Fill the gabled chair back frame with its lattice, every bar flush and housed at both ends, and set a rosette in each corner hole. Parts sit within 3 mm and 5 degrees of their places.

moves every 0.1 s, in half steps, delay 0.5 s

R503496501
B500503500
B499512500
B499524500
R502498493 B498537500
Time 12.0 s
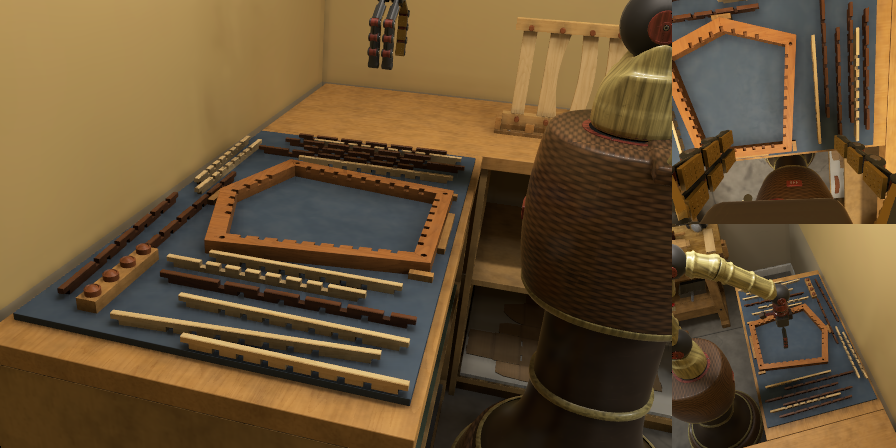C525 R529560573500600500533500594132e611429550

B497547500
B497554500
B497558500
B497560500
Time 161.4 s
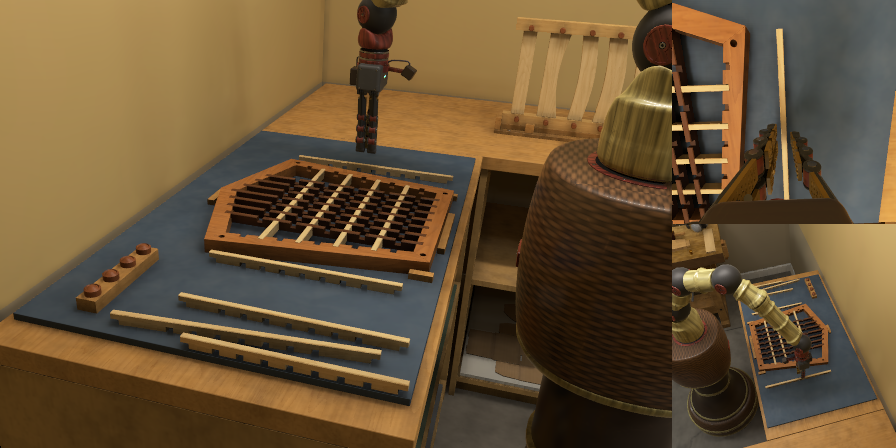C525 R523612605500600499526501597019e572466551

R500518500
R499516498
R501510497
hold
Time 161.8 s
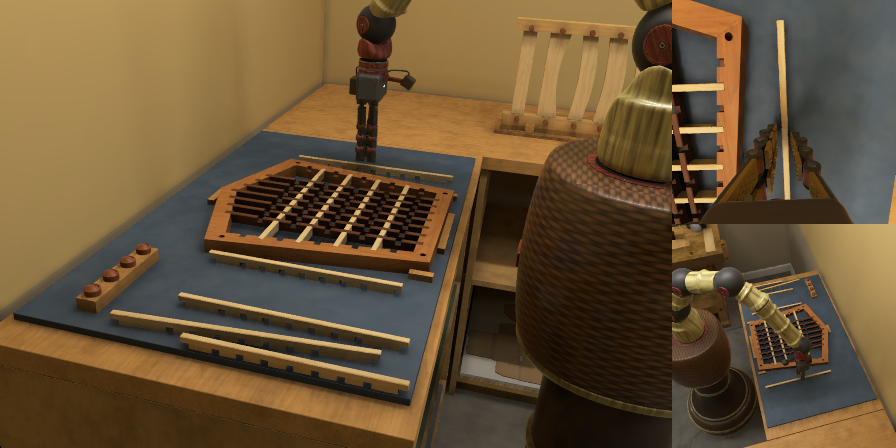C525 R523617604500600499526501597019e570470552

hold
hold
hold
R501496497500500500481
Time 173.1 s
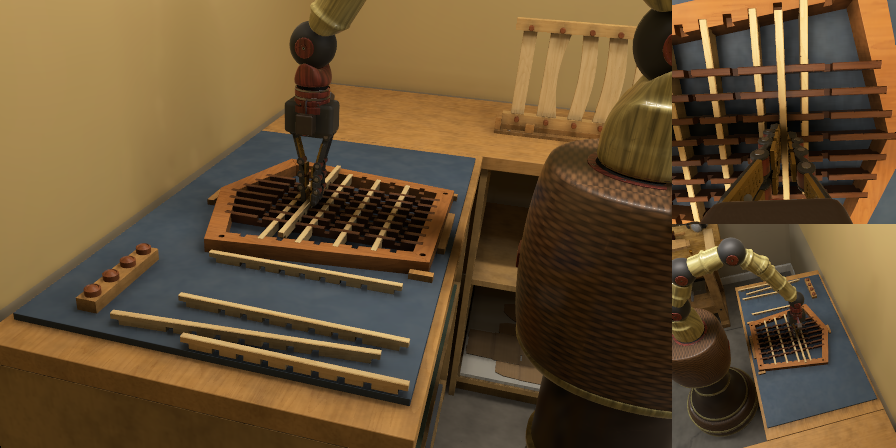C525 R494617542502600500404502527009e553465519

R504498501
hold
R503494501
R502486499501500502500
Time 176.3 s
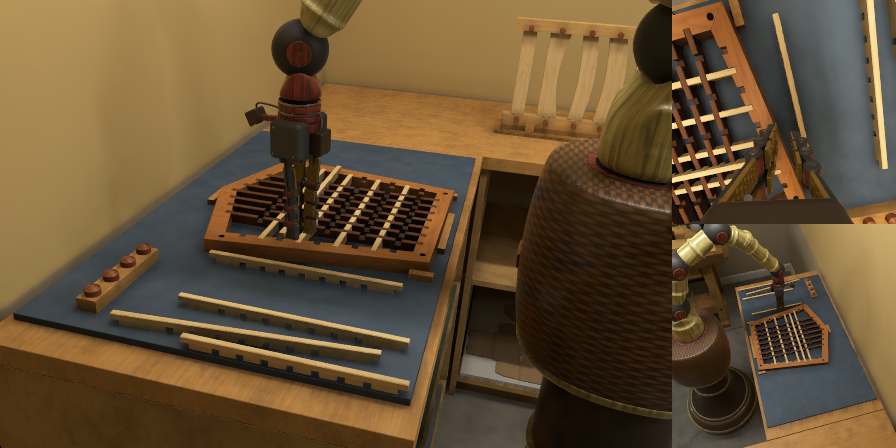C525 R490610487501600501463501407019e555458488

hold
R502510499
R502520499
R503528501
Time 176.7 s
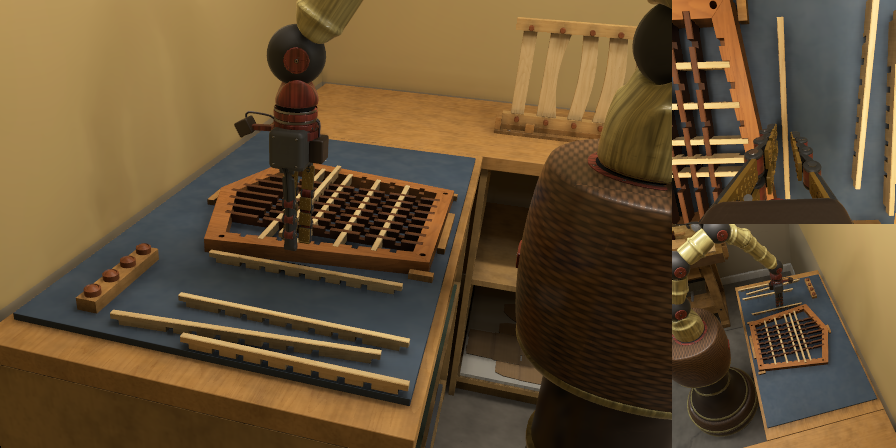C525 R490611483501600500474501404019e555458486

R501524502501498502500
R503524501
R504522501
R503520501
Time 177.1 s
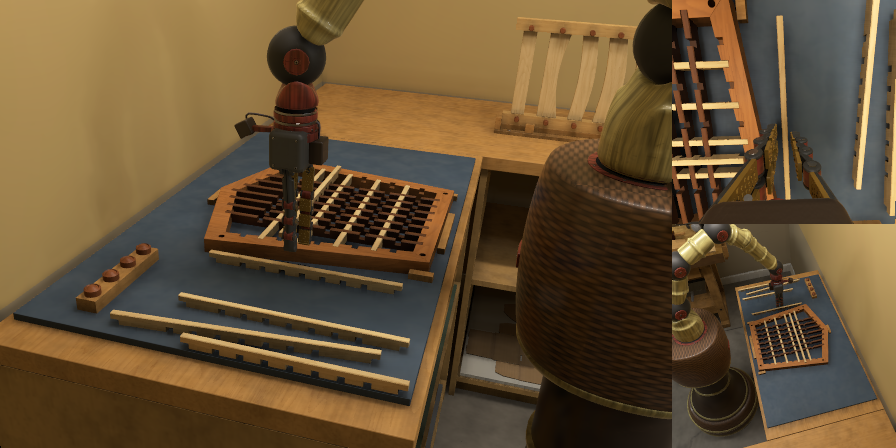C525 R490613483501600500474500404019e553460486

R501516502
R503508501
R503502501
hold
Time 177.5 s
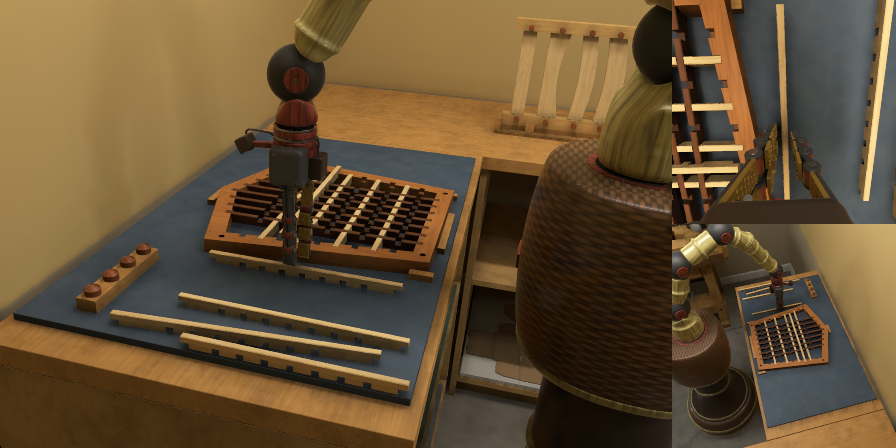C525 R490619483501600501474501403019e551463486

hold
R502496499498500501481
hold
R503496501
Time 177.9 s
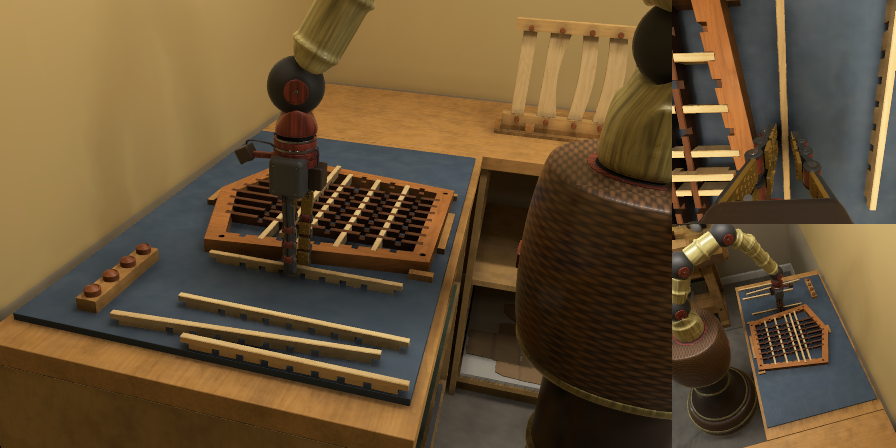C525 R490621483500600501474501403019e549465486

hold
hold
hold
hold
hold
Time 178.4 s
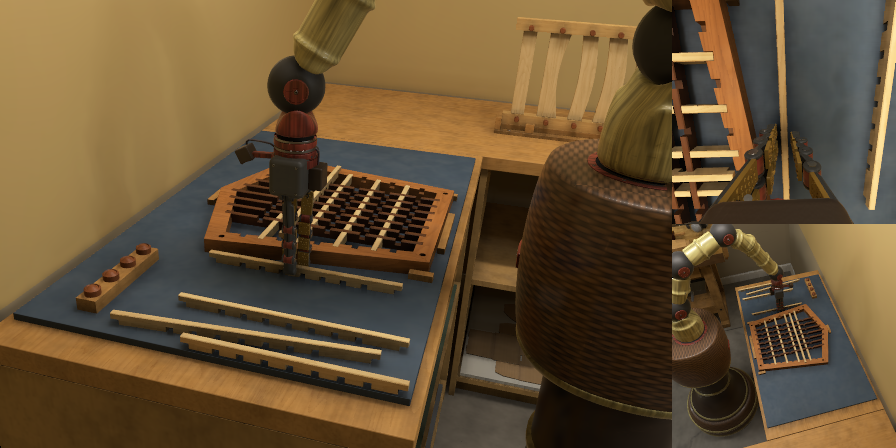C525 R490621482500600500474500403018e549465486

hold
hold
R503490501
R503478501
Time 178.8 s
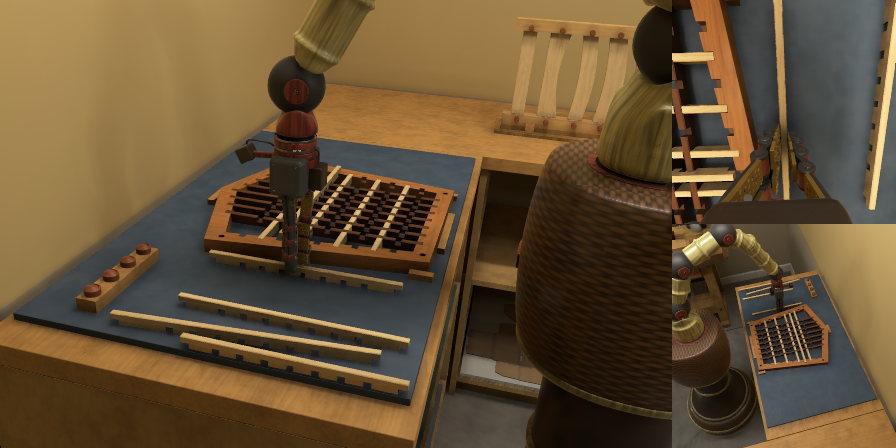C525 R490621483500600500474500403009e549465486

R503458503500502500500
R506436506500506500500
R515432520500516500500
R527448540500530500500
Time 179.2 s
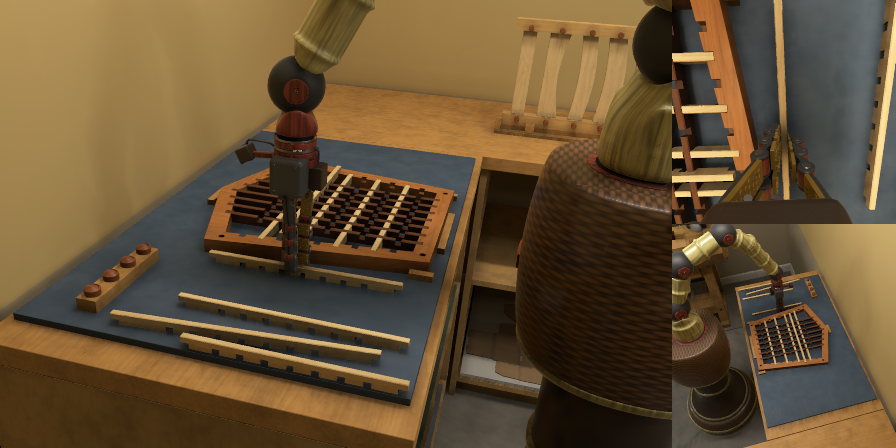C525 R490621483500600500474500403009e549465486

R542472560499546498500
R549488577499560498500
R554496586501568497500
R557498587502570499500
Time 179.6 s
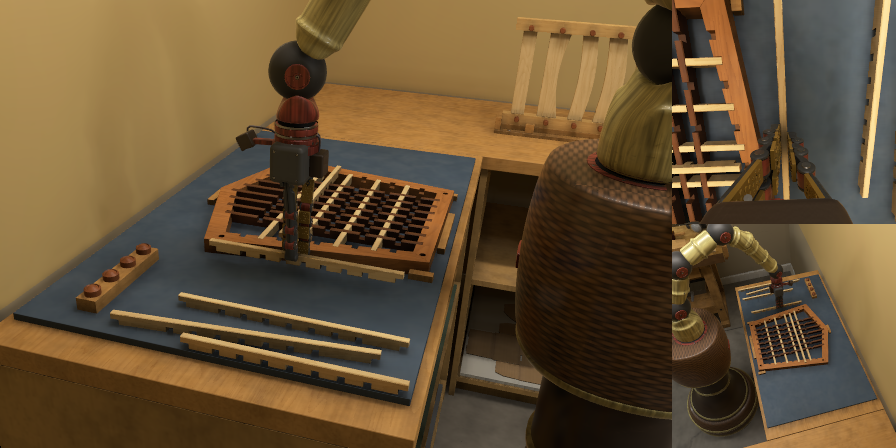C525 R490612483500600500472500404009e555458487

R557496587502568499500
R559496586502568499500
R559498586502568499500
R557498587502570499500
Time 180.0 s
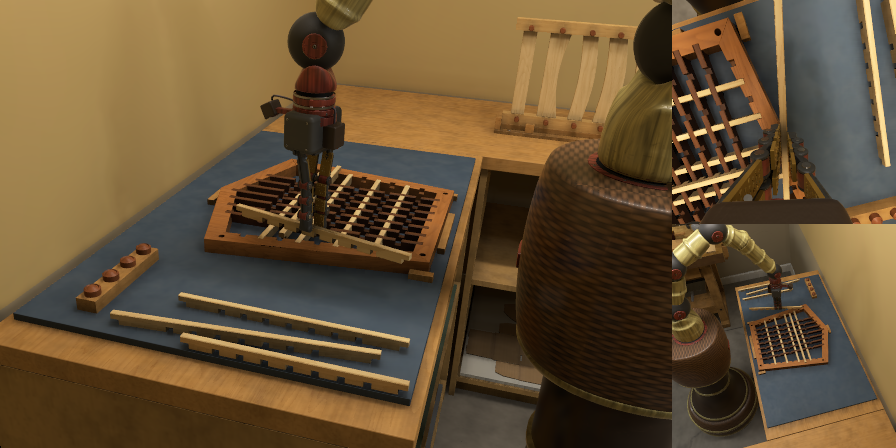C525 R498608496500600499441499419009e561453495

R557498587502570499500
R557498587501568497500
R553506580501562497500
R545514570502554499500
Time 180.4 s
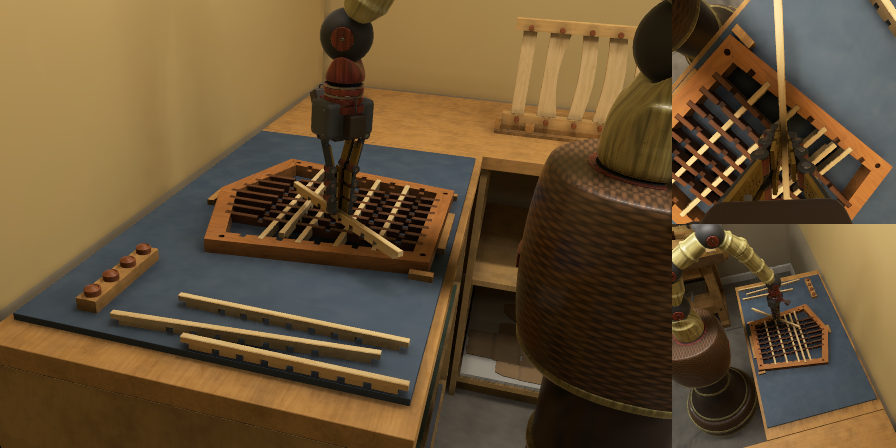C525 R510608513500600499410500456009e567450503

R532520549502540499500
R519518527502522499500
R506510511
hold
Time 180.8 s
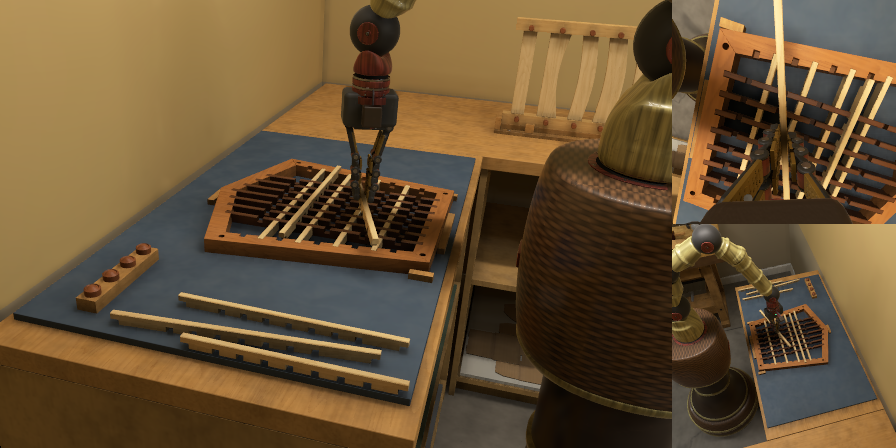C525 R521608530500600499400500503009e573449512

R502498499500500500500
hold
hold
R501500497498500492500
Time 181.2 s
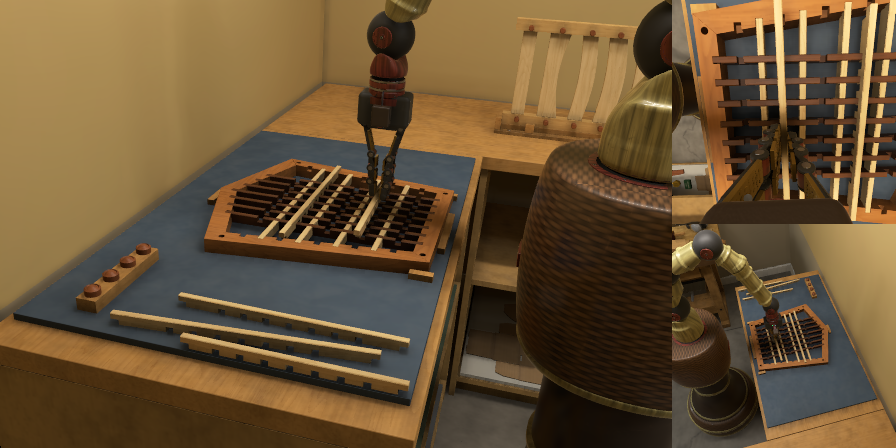C525 R526612539500600500404500526009e572451517

R501502496496502482500
R499504496495502477500
R499506496495500477500
R503510497495500485500
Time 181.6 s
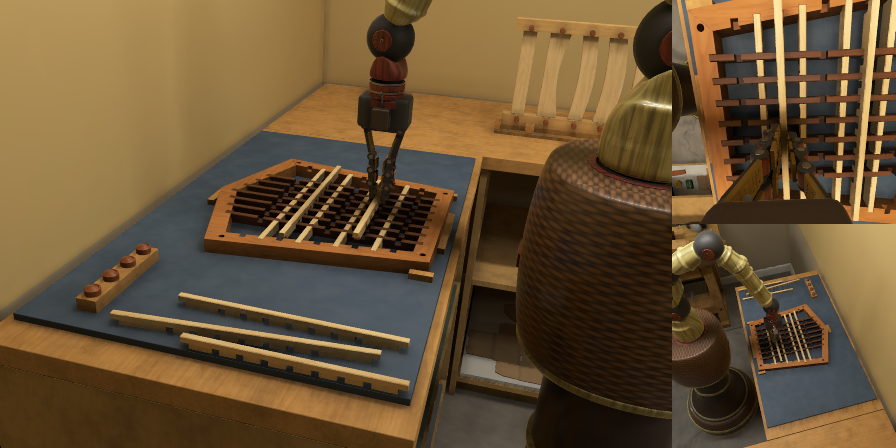C525 R526612539501600500404501526009e572451517

R504510499
R505508503
R506502505
R506504506
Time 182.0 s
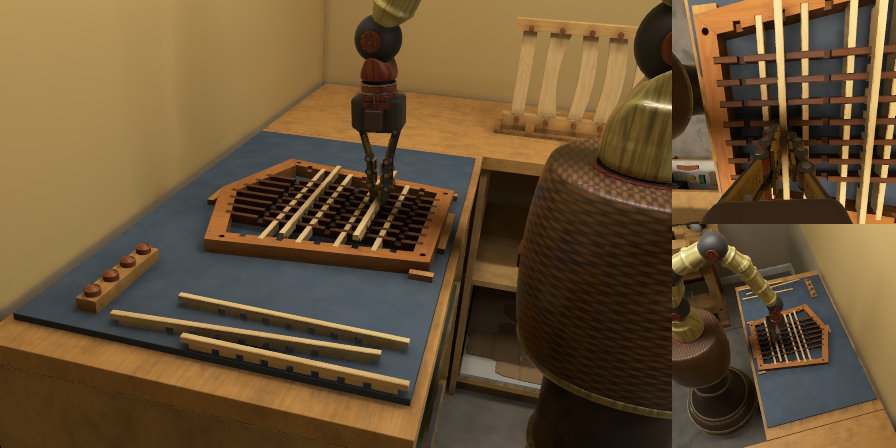C525 R526613538512599497405513527009e566455518

R505506509
R504510507
R503508503
R503506501
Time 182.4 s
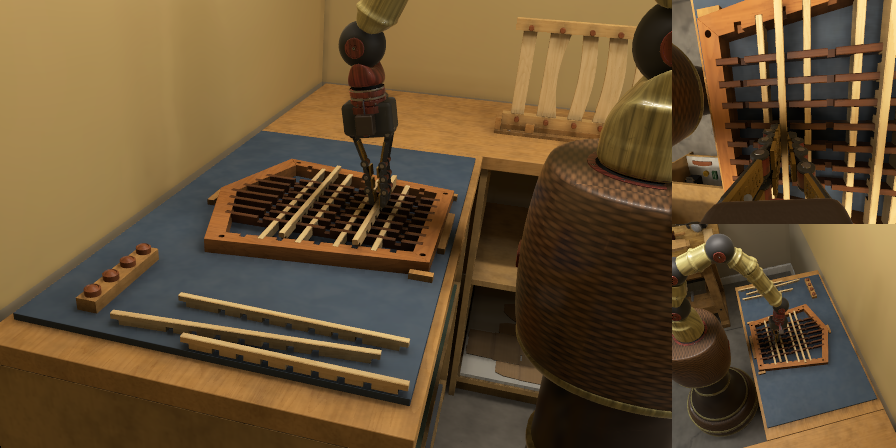C525 R526615538517598495405517527009e564457519

R503504501
R502504499
R501504496
R499504492
